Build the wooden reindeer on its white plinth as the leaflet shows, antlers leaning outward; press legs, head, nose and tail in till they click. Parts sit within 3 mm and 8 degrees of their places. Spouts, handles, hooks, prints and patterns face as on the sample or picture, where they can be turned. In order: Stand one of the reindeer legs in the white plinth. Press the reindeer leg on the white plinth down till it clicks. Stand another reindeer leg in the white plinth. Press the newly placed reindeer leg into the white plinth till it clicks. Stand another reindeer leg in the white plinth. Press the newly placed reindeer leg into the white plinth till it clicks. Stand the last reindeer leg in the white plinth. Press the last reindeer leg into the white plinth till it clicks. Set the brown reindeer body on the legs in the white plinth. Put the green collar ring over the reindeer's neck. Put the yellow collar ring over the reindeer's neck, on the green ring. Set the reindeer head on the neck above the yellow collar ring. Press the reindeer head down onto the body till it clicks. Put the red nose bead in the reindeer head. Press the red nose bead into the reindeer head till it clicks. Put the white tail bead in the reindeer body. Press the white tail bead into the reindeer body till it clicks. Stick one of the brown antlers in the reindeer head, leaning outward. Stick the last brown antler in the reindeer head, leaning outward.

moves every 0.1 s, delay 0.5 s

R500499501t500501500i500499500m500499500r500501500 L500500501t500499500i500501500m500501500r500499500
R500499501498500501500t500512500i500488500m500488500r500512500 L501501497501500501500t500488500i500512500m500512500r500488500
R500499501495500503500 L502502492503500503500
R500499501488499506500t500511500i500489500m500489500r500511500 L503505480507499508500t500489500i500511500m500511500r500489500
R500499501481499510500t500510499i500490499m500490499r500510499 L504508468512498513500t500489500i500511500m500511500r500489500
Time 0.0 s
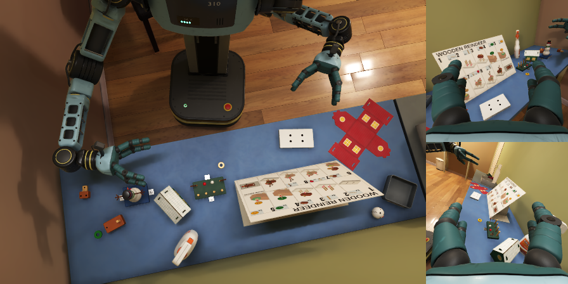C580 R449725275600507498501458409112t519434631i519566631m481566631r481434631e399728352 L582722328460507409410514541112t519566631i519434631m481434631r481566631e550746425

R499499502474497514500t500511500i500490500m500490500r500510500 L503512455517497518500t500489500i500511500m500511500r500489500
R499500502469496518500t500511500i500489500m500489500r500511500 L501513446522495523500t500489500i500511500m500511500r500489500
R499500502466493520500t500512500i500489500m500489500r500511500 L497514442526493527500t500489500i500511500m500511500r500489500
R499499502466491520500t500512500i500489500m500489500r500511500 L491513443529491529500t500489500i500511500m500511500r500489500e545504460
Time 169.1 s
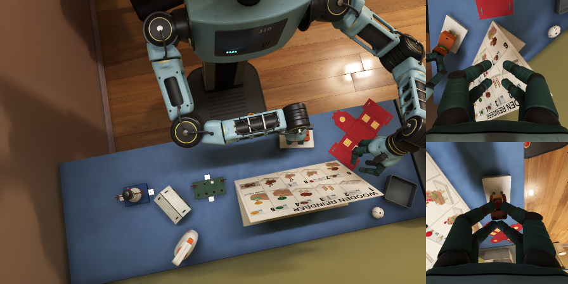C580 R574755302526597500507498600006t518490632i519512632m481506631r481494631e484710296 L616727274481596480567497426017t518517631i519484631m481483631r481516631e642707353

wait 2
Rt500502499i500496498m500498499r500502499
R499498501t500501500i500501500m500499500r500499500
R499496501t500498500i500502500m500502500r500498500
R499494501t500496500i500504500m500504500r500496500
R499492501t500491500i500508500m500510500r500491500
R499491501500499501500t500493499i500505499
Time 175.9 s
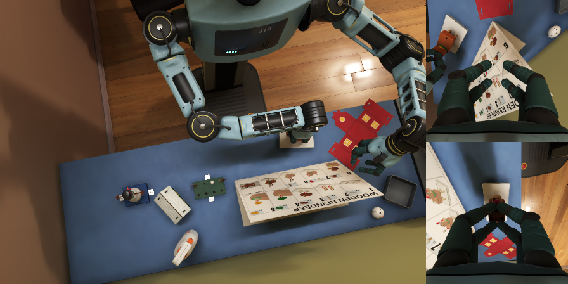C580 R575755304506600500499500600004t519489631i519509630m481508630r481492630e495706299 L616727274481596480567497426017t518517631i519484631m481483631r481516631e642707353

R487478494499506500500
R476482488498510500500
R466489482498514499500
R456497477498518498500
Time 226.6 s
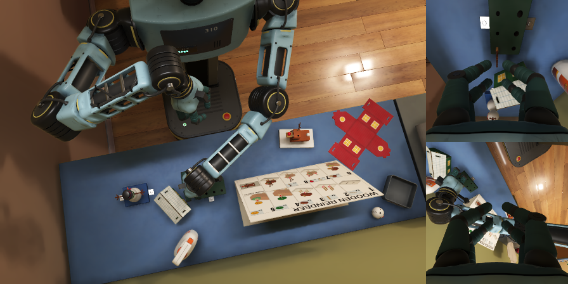C580 R492690305525597493533499594015t518485631i519516631m481516631r481485631e412670295 L482766257481598496520500402016t519516631i519483631m481484631r481516631e543711317

L501506502
L501511502
L502515502
L502516502499500500500
L502516501
L501515501
L501514501
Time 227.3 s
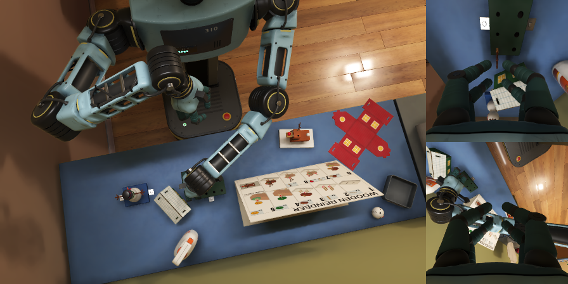C580 R492690305525597493533499594015t518485631i519516631m481516631r481485631e412670295 L482768258481598496520500402016t519516631i519483631m481484631r481516631e543712318

L500511501
L501507501
L500503501
hold
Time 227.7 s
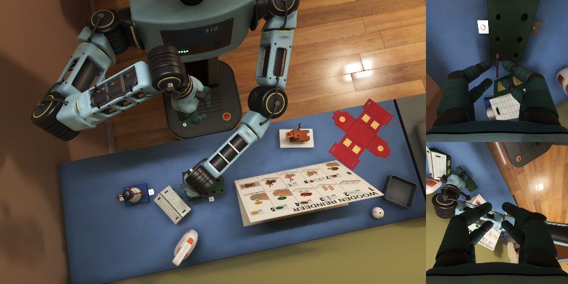C580 R492690305525597493533499594015t518485631i519516631m481516631r481485631e412670295 L482773258481598496520500402016t519516631i519483631m481484631r481516631e542713318

L501500502
hold
hold
hold
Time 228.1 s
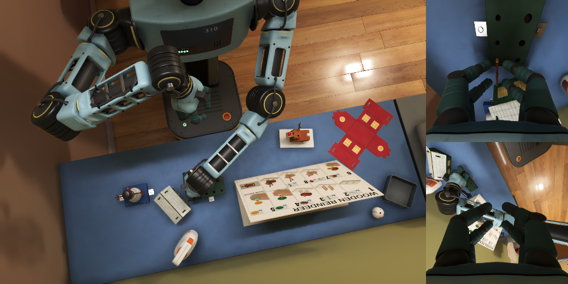C580 R492690305525597493533499594015t518485631i519516631m481516631r481485631e412670295 L482777258481598496520500402016t519516631i519483631m481484631r481516631e541715319

hold
L500500501t500496500i500505500m500505500r500496500
hold
L501500501t500496500i500505500
Lt500496500i500505500m500505500r500496500
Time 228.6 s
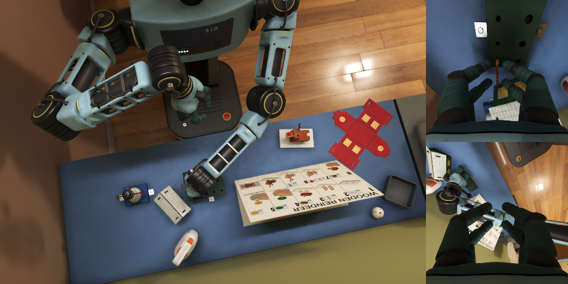C580 R492690305525597493533499594015t518485631i519516631m481516631r481485631e412670295 L482777258481598496520500402016t519516631i519483631m481484631r481516631e541715319

Lt500496500i500500499m500505500r500496500
Lt500496500i500500499m500505500r500496500
Lt500496500m500505500r500496500
Lt500496500m500504500r500496500
Lt500496500r500496500
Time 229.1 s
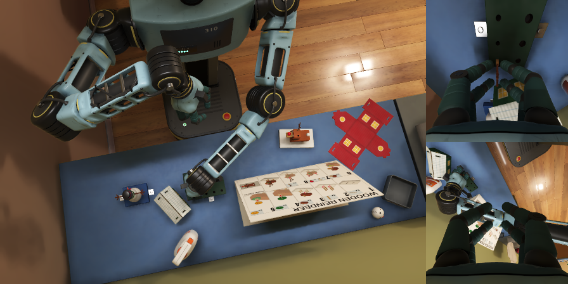C580 R492690305525597493533499594015t518485631i519516631m481516631r481485631e412670295 L482777258481598496520500402009t519512631i519487632m481489631r481513631e541715319

Lt500499500m500501500r500499500
L500501502501500501500t500497498i500506498m500506497r500495497
Lt500494496i500510496m500511494r500490495
Lt500492496i500512495m500513493r500488494
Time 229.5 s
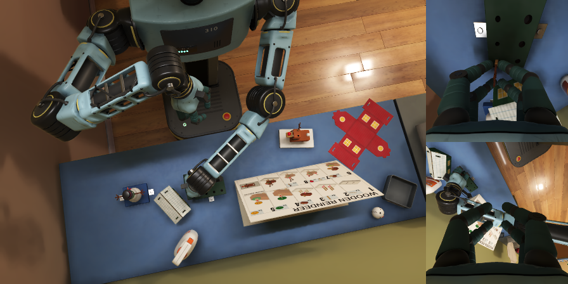C580 R492690305525597493533499594015t518485631i519516631m481516631r481485631e412670295 L482777257481598496520499402005t519508631i519486631m481494631r481508631e541715319

hold
hold
L500498502
L500497502
L500493502
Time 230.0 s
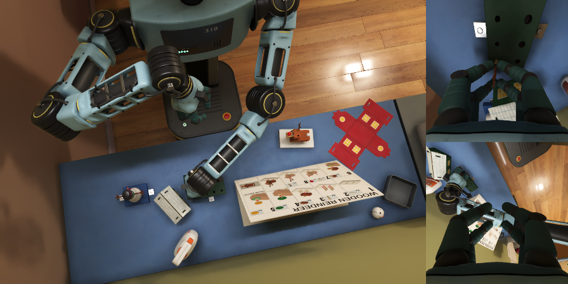C580 R492690305525597493533499594015t518485631i519516631m481516631r481485631e412670295 L482777257480598496520500402000t519506630i519490629m481495630r481507630e541715319

L501489502
L501482502t500494498i500506498m500510496r500491496
L503476502499499500500t500497499i500503500m500506498r500495498
L509470504500497500500t500498499i500502500m500505498r500496498
L517468507500494499500
L528468513500489499500t500497499i500505498m500507497r500494498
L538469517500484499500i500506497m500508496r500493497e544505506
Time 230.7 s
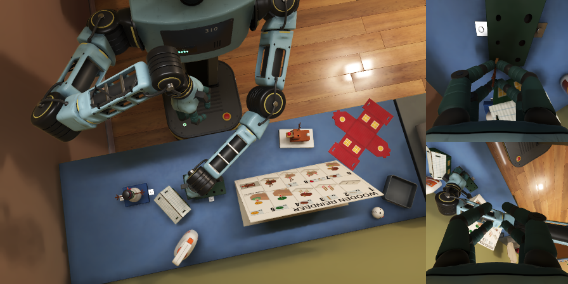C580 R492690305525597493533499594015t518485631i519516631m481516631r481485631e412670296 L482775258480598497520501402000t519506630i519490629m481495630r481507630e542714319

L546471520500481499500t500496498i500508496m500509495r500491496
L551472522500479499500t500495497i500509496m500510495r500490495
L553473523500478499500t500494497i500509496m500511494r500489495
L553472523500477499500i500510496m500512494r500488495
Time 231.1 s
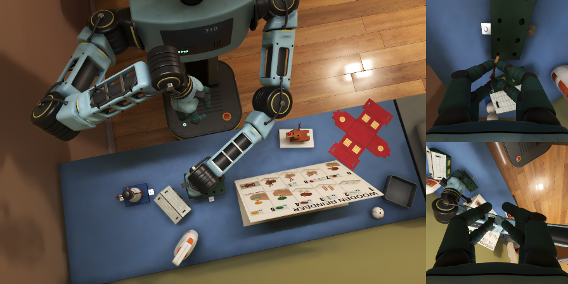C580 R492690305525597493533499594015t518485631i519516631m481516631r481485631e412670296 L485766259481598495523500403001t519506630i519489631m481495631r481508631e547713318

L553473523500477499500
L552474522499477500500
L552475522499478500500
L552476522499478500500
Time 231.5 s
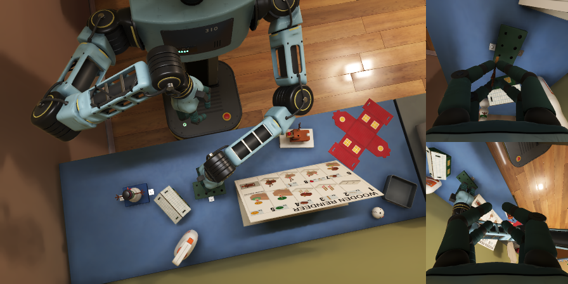C580 R492690305525597493533499594015t518485631i519516631m481516631r481485631e412670296 L499756264483598491542499409000t519506630i519490630m481496630r481507630e564714321

L552478522499478501500
L552480523499477501500
L552483523498477501500
L552486523498477501500
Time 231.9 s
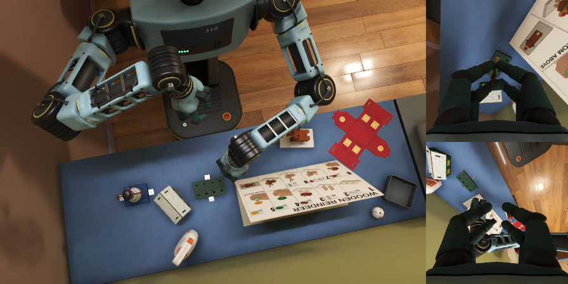C580 R492690305525597493533499594015t518485631i519516631m481516631r481485631e412670296 L519746272487598484568497427000t519506630i519490630m481496630r481507631e584714330

L552490523498478502500
L551494523498478503500
L551498524498478503500
L550503524497478503500
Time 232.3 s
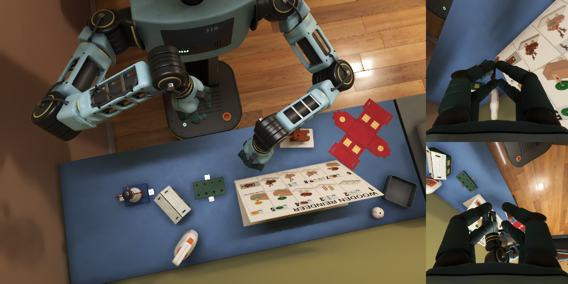C580 R492690305525597493533499594015t518485631i519516631m481516631r481485631e412670296 L538738280491597479585497447000t519506630i519490630m481496630r481507631e597712341

L548509523497479502500t500495498i500508496m500510495r500490495
L544514522497481502500t500498499i500504498m500506497r500494497
L536518518498485502500t500498500i500503499m500505498r500496498
L526520514498489502500i500503499
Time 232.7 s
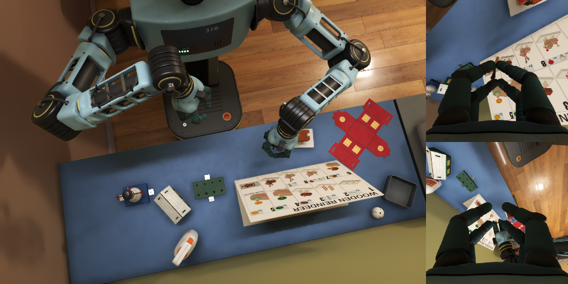C580 R493690305525597493533499594015t518485631i519516631m481516631r481485631e412671296 L555735287494596474596498471000t519506630i519490630m481496630r481507631e608708357

L515518509499493501500m500505498
L507514505r500495498
L502508502
hold
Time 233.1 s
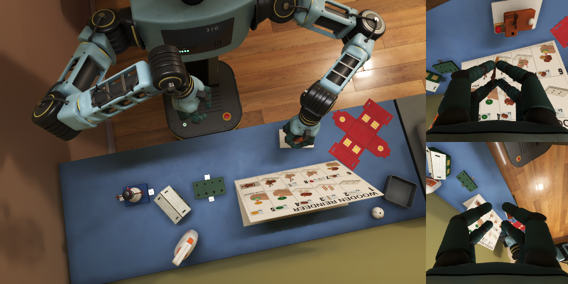C580 R493690306525597493533499594015t518485631i519516631m481516631r481485631e412671295 L570738294497595469600500493000t519506630i519490630m481495630r481507631e614702372

hold
hold
hold
hold
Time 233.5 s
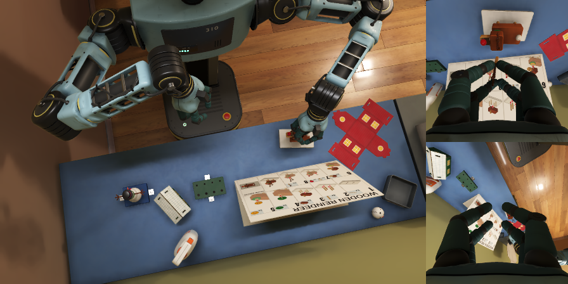C580 R493690306525597493533499594015t518485631i519516631m481516631r481485631e412671295 L578744297499595468600502504001t519506631i519489630m481495631r481508631e616696381

hold
hold
hold
L498499501
hold
L498499500
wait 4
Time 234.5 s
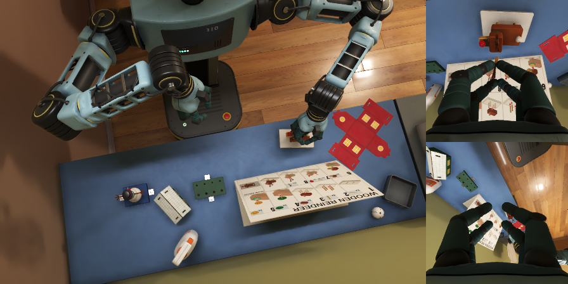C580 R493690305525597493533499594015t518485631i519516631m481516631r481485631e412670295 L578745297499595468600502504001t519506631i519489630m481495631r481508631e616696381

hold
hold
L499501501500500502500
L500503502500500503500
L501506502500500506500
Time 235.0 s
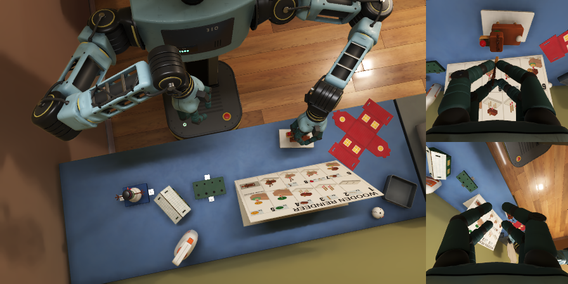C580 R493690305525597493533499594015t518485631i519516631m481516631r481485631e412670295 L578745297499595468600502504001t519506631i519489630m481495631r481508631e616696381

L502508502499500508500
L503509502499499509500
L503509502499499509500
L502507501
L501505501500500503500
hold
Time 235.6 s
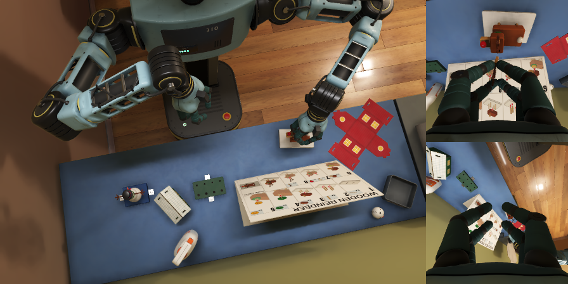C580 R493690305525597493533499594015t518485631i519516631m481516631r481485631e412670295 L578746297495595468600507504001t519506631i519489630m481495631r481508631e616694383

hold
hold
hold
hold
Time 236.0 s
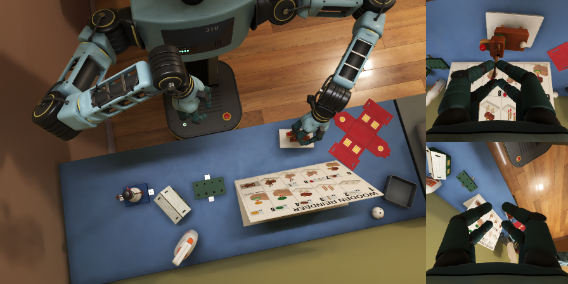C580 R493690306525597493533499594015t518485631i519516631m481516631r481485631e412670295 L579749297487594467599516505001t519506631i519489630m481495631r481508631e616691386

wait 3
L498500501
L498502500
L499503500499501500500
L499503501
L499503501
L499502501
Lt500496498i500505498m500507497r500493497
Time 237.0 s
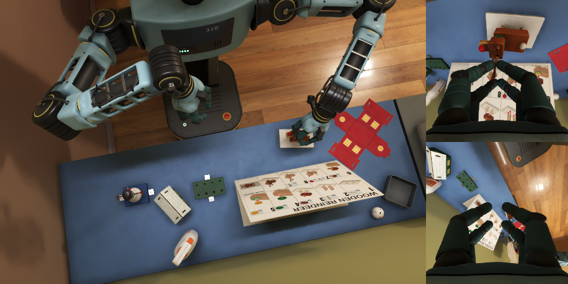C580 R493690305525597493533499594015t518485631i519516631m481516631r481485631e412670295 L579750297486593467599516504001t519506631i519489630m481495631r481508631e616691386

Lt500497499i500504499m500506498r500494498
hold
hold
hold
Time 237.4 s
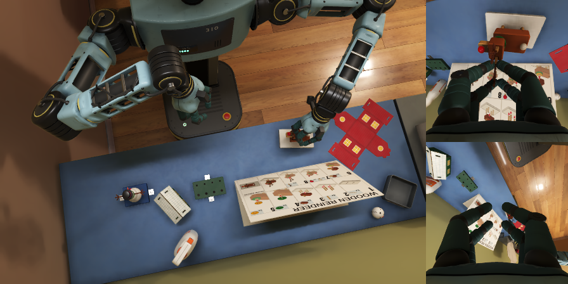C580 R493690306525597493533499594015t518485631i519516631m481516631r481485631e412670295 L579751297486593467599516503001t519506631i519489630m481495631r481508631e616691386

hold
hold
L498499500500499499500
L498499500500499498500
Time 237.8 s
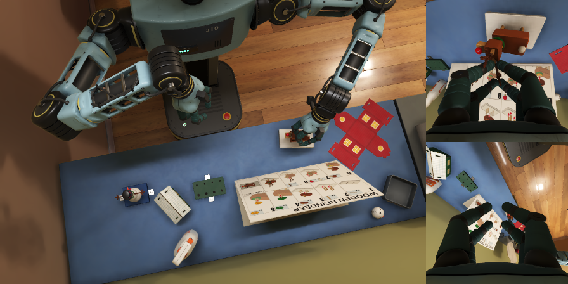C580 R493690306525597493533499594015t518485631i519516631m481516631r481485631e412670295 L579751297486593467599517503001t519506631i519489630m481495631r481508631e616692386

L497499500500499497500
L497499500500500497500
L497499500500500497500
L497499500500500497500
L497499500499499496500
L497499500499499496500
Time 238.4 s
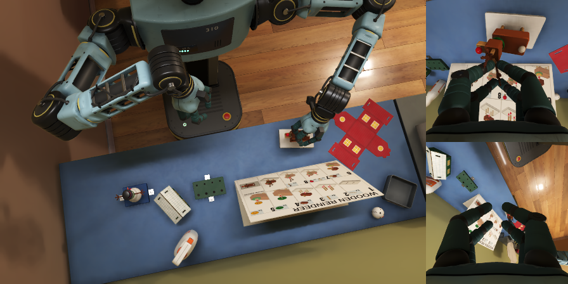C580 R493690305525597493533499594015t518485631i519516631m481516631r481485631e412670295 L579751297487593467599515504001t519506631i519489630m481495631r481508631e616692385

L497499499
L498499500500499497500
L498499500
hold
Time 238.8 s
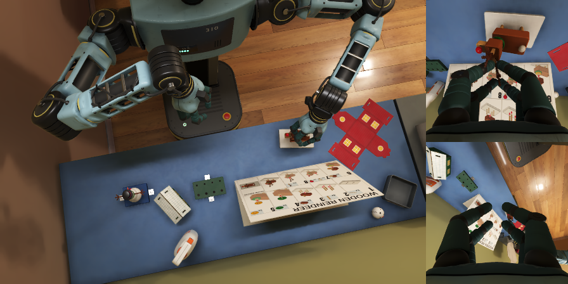C580 R493690305525597493533499594015t518485631i519516631m481516631r481485631e412670295 L578751297490594467599512504001t519506631i519489630m481495631r481508631e616694384

hold
hold
hold
hold
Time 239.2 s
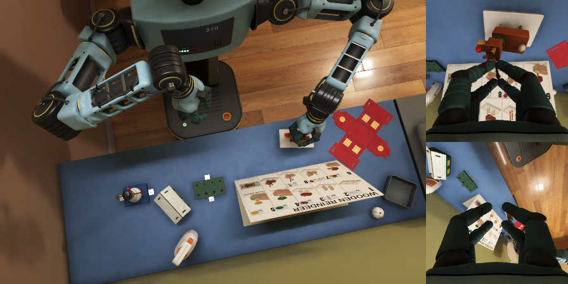C580 R493690305525597493533499594015t518485631i519516631m481516631r481485631e412670295 L577751296494594466600508506001t519506631i519489630m481495631r481508631e616696383

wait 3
L499500501501501499500
L499499500501501497500
L499499500502501496500
L499499500502500495500
L498499500502500495500
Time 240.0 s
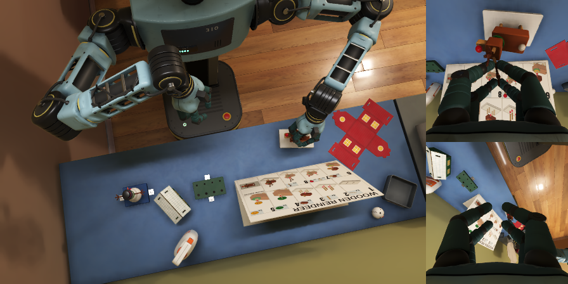C580 R493690305525597493533499594015t518485631i519516631m481516631r481485631e412670295 L577751296495594466600507506001t519506631i519489630m481495631r481508631e616696383

L498499500502500495500
L498499501502501495500
L499500501502501495500
L499500501502501495500
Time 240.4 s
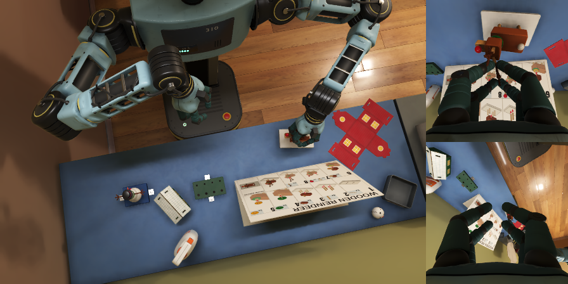C580 R493690305525597493533499594015t518485631i519516631m481516631r481485631e412670295 L577751296498595468600504505001t519506631i519489630m481495631r481508631e615697382

L498500500502500495500
L498500500502500495500
L498500500502500495500
L499499500502501495500
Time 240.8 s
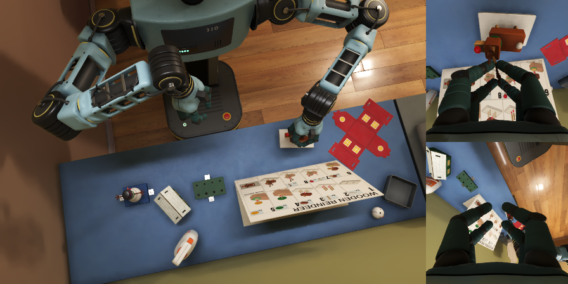C580 R493690305525597493533499594015t518485631i519516631m481516631r481485631e412670295 L577751296504595471600497504001t519506631i519489630m481495631r481508631e615701378

L499499501502501496500
hold
L499500501
hold
